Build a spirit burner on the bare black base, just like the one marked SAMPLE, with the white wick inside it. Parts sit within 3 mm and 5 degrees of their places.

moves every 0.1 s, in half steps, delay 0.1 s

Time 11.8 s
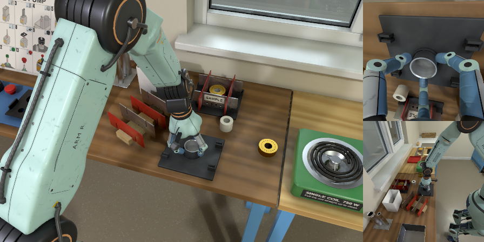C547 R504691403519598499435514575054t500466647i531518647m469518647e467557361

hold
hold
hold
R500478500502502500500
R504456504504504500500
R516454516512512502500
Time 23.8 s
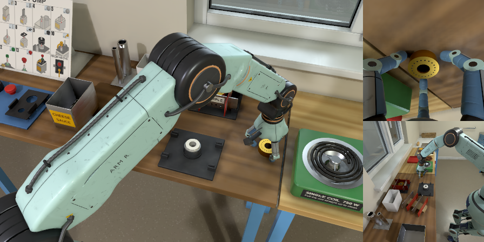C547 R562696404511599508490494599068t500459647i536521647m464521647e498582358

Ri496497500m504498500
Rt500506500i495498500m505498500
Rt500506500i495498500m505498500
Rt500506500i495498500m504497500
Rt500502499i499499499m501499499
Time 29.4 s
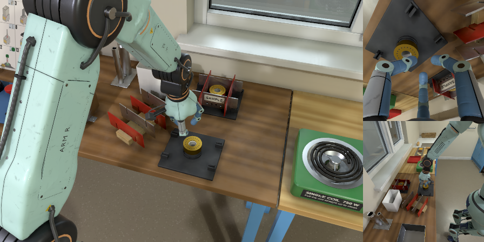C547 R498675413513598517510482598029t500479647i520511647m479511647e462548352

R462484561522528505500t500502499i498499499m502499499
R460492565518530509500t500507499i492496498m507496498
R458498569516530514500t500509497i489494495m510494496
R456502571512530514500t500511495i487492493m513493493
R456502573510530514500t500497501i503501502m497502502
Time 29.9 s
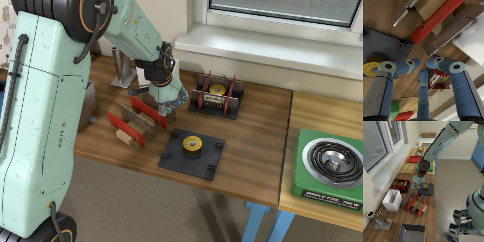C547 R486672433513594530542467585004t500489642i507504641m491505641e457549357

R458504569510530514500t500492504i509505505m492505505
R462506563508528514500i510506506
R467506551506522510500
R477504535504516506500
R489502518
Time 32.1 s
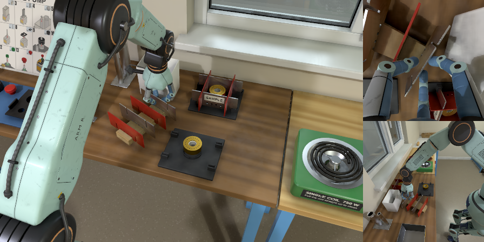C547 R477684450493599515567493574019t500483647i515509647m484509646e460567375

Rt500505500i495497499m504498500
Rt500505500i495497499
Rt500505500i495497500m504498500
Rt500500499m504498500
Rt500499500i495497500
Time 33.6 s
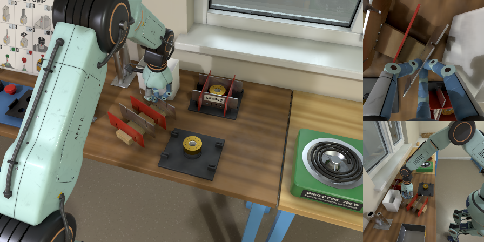C547 R477680450494599515567493574000t500490646i505503647m494503646e459564373

R529448465508490490500
R543442449513486482500
R554438436515484476500
R558444430513484474500
R562456428505484480500
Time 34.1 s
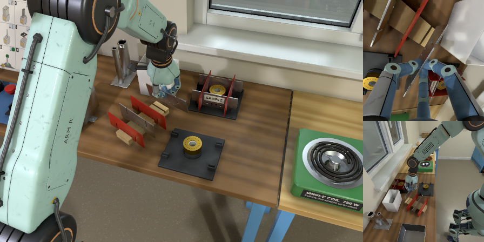C547 R488665437506597525555475580000t500490646i504503647m494503646e458549356

R566472426490484492500
R566494430478484505500
R560518440474482513500
R549542457474484517500
R531560473476486517500
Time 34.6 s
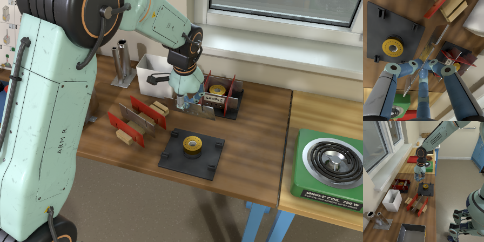C547 R504664418502599514541486590000t500490646i504503647m494503646e466550352

R516562488482486513500
R508550492488490508500
R504530496494494504500
hold
hold
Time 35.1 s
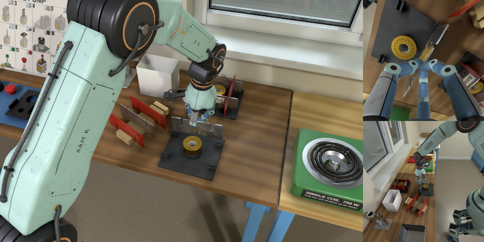C547 R508676414492600502533501594000t500490646i504503647m494503646e472558359

hold
R500500500
hold
R498506500502502500500
R498512500
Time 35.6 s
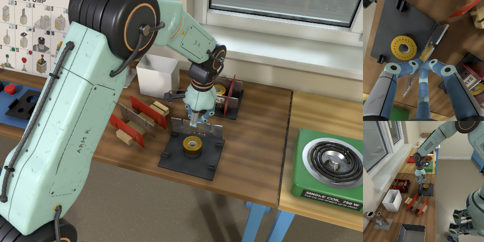C547 R508677414492600502534501594000t500490646i504503647m494503646e472558359

R500516500502500498500
R500518502
R496516502
R496512502
R498510500502500504500
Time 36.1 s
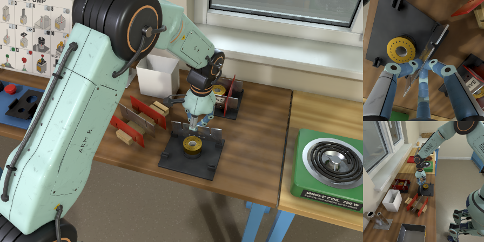C547 R507681415493600503534499594000t500490646i504503647m494503646e473560361

R502510498502500506500
R506510498502500508500
R508508498504500510500
hold
hold
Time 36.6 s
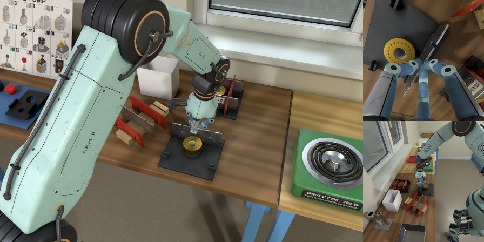C547 R508684414487599506534499594000t500490646i504503647m494503646e476562361

R500500500
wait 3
Rt500511495i486492491m513493492
Rt500499500i499500500m501500500
Rt500498500i502501500m498501500
R500502500t500496499i503502499m497502499
Rt500494499i509505499m494503499
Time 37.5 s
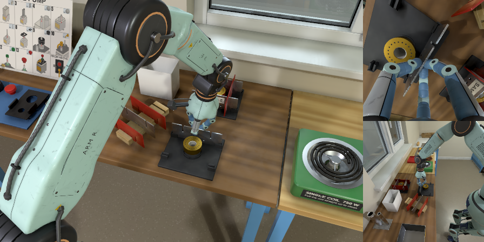C547 R508684414487599506534499594004t500487646i507504647m492505646e476562361

Rt500493500m494503500
Rt500497501m495503501
Rt500501501i503501500m497502501
hold
Rt500501500
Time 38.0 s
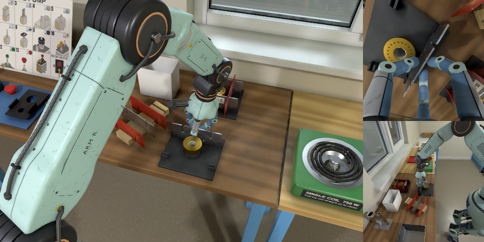C547 R508684414487599506534499594017t500483647i515508646m486508646e476562361

hold
hold
R498478500t500498500i502501500m498501500
R494456500502502498500
R468454507508510492500m498501500
R440462516514516484500
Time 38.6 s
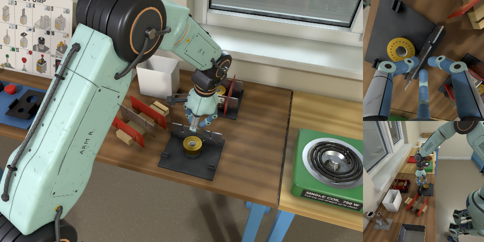C547 R505677415490599509537495593021t500481647i516509646m484509646e472557357

R429470520517518479500
R425480522519520481500
R419488524520520487500
R411494529520520493500
R407500531514520502500
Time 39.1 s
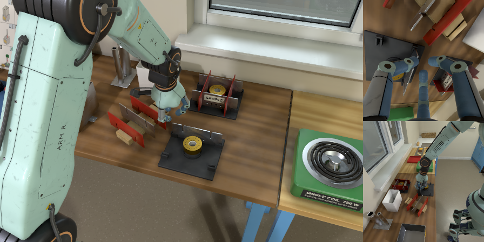C547 R484672423508596527551473582022t500481647i516509646m484509646e457546352

R407502531510520508500
R419504526506516508500
R431506522506514506500
R446506518504512506500
R462504513502508504500
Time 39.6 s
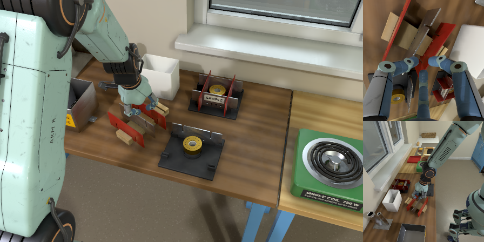C547 R463673430507595532564471571022t500481647i516509646m484509646e449546355

R480502507
hold
hold
hold
R502514502488500508500
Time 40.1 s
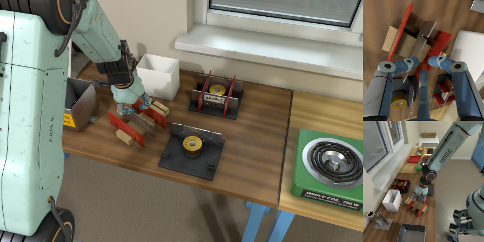C547 R461673431507594532565471570022t500481647i516509646m484509646e448546356

R500526504475500519500
R500530506471498525500
R500528504473496523500
R498530502482498515500
R498530502492500506500
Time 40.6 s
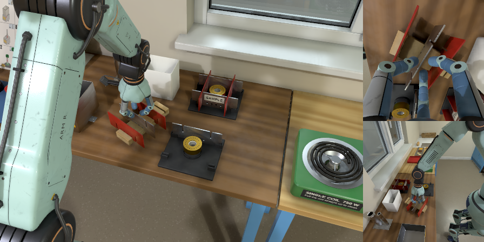C547 R460681431490599510567499574022t500481647i516509646m484509646e453555366

R500520500498500502500
hold
hold
hold
Rt500505500i496498500m504498500
hold
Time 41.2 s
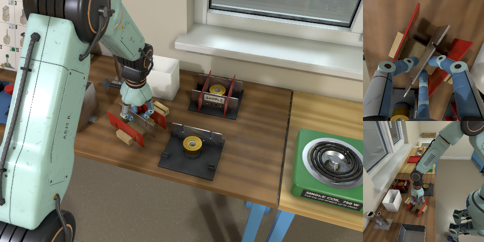C547 R460684431489599509567500574022t500481647i516509646m484509646e454557368

Rt500505500i496498500m504498500
Rt500505500i496498500m504498500
Rt500505500i496498500m504498500
Rt500505500i496498500m504497500
Ri496497500m504497500
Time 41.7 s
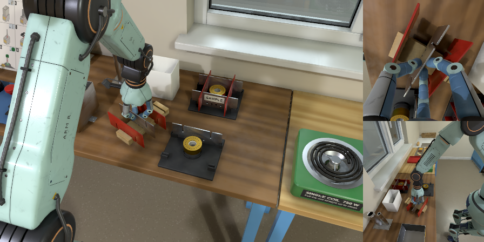C547 R460684431489599510567500574008t500489647i511507647m489507647e454557368

Rt500500499i496497500m500499500
Ri495496499
Rt500502499i496497499m502499499
Rt500511495i491494493m512493493
Rt500519490i483489486m521488486
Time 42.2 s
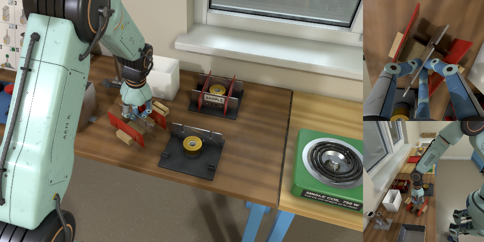C547 R460684431489599510567500574004t500489647i506505647m491506647e454557368

Rt500524486i477485480m525484480
Rm524485481
R500490500t500521487i477485481
R500474500
R506462494502498498500
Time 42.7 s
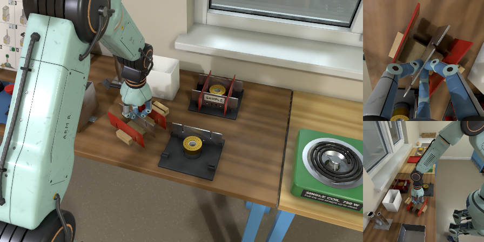C547 R460682431489599510567500574000t500492646i505505646m495505645e454556367

R517454481506494496500
R535452467510490490500
R553452450515488482500t500521487
R564460436519486475500
R570472428517484472500
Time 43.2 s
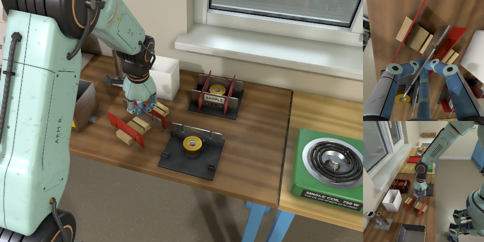C547 R470670423498598519560486579000t500492646i505505646m495505645e453544351

R574486428509484476500
R576494430496484488500
R578498432482482499500
R578502434474482509500
R570512440474482515500
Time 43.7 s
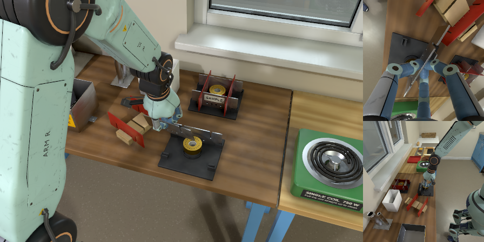C547 R490667403506598518544482588000t500492646i505505646m495505645e458541342

R557526452476484515500
R539534469482488513500
R518538487490492508500
R504528496494494504500
R500512500
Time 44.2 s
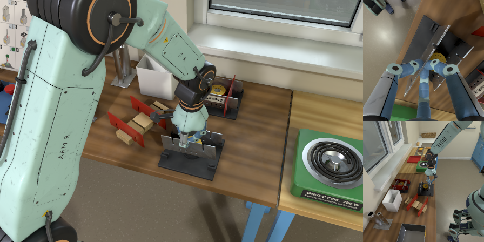C547 R500676393493600502535500594000t500492646i505505646m495505645e468548348

R500502500
hold
hold
R498504500498500498500
R496512500496500500500
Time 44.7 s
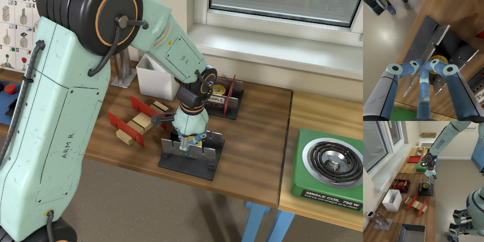C547 R500677393493600501534501594000t500492646i505505646m495505645e468548348

R498518500496500500500
R500520500
R498516500
R496512500
R498510500502500504500
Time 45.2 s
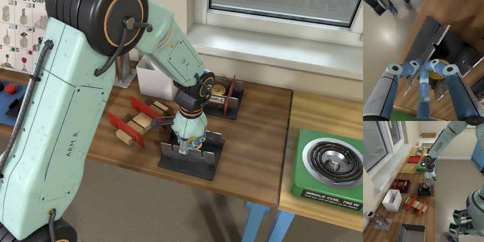C547 R499681393493600499534503594000t500492646i505505646m495505645e469551351

R502510500502500506500
R506508498502502508500
R506508498504500510500
R504504500
hold
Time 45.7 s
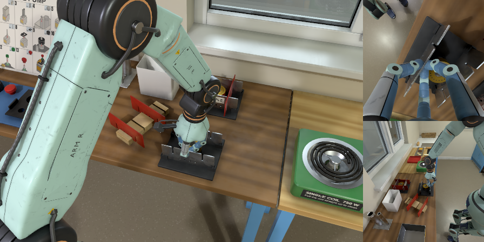C547 R500684393486599502534503594000t500492646i505505646m495505645e473553352

hold
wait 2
R500500500
R500500498
hold
hold
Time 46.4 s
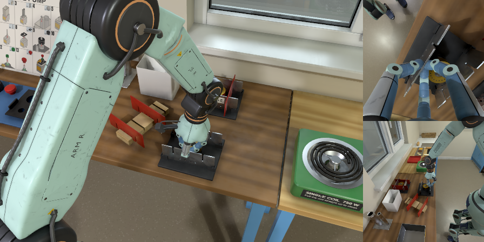C547 R500684393487599502534503594000t500492646i505505646m495505645e473553352

R500502500t500516491i482488487m518488487
Rt500506497i493496496m506496496
Rt500499500i501500500m499500500
Rt500497500i503502500m497501500
Rt500495500i504502500m496502500
Rt500493499i506503500m494503500
Ri506502501m493502501
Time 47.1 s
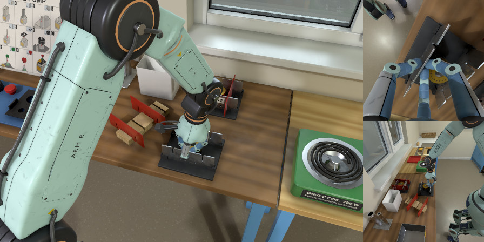C547 R500684393487599502534503594009t500486647i509507646m491507646e473553352

Rt500497500
hold
Ri502500500
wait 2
R498476500500502500500t500498500i502501500m498501500
R490454504502504498500
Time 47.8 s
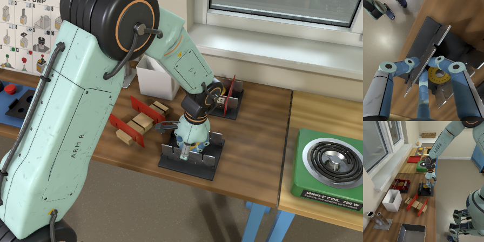C547 R500684393486599502534503594018t500483647i515508647m485508646e472552351

R464452517508510490500
R437460532513516482500
R425472540519518479500
R421480542523518481500
R417490544524520487500
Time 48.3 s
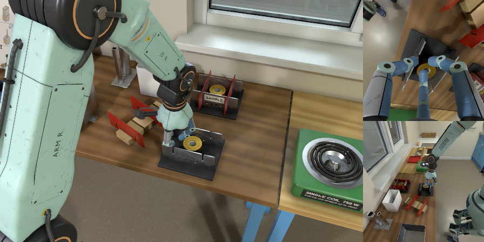C547 R487673401501599514545487589022t500481647i516509647m484509646e457542344

R411496549522520493500
R407500553516520504500
R407502553512518510500
R417504546508516510500
R427506542504514510500
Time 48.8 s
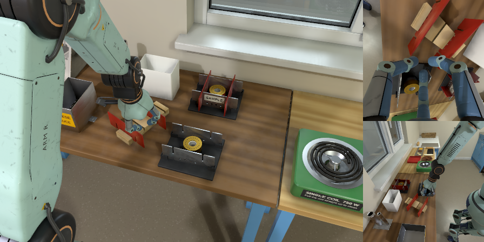C547 R463672415507596529559473576022t500481647i516509647m484509646e448541348

R443506532502512506500
R463506521502508504500
R480504511
hold
hold
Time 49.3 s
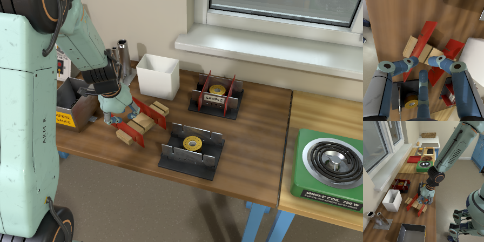C547 R452673422505595530566474571022t500481647i516509647m484509646e445543351

hold
R502514502488500508500
R502526504476500517500
R500532506473498521500
R500530506475498519500
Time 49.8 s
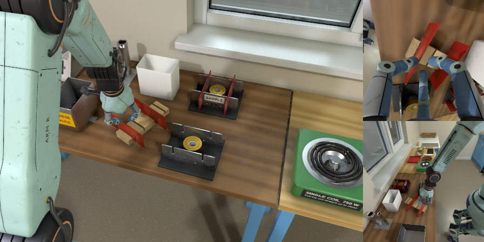C547 R452677422498598520567487573022t500481647i516509647m484509646e448547358

R498530502482498513500
R500528500492498506500
R500518500
hold
hold
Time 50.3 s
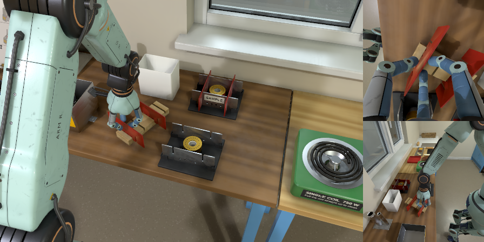C547 R452684422489599509567501574022t500481647i516509647m484509646e450552364

hold
Rt500505500i496498500m504498500
hold
Rt500505500i495498500m504498500
Rt500505500i495497500m504497500
Rt500505500i495497500m504498500
